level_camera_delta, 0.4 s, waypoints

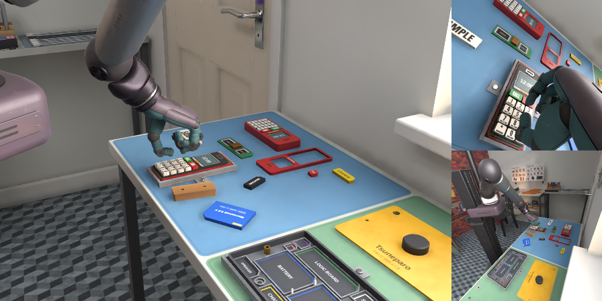R -93 411 874, 0 100 0, 91 0 41, 4, tips 18 33 106, 18 61 108, 7 43 74, -10 40 63, -22 39 57. Base. Camera 450, 0 41 91, 100 0 0

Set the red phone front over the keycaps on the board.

R640481533501502500501t500499500i500501500m500501500r500500503l501500502 B500500500
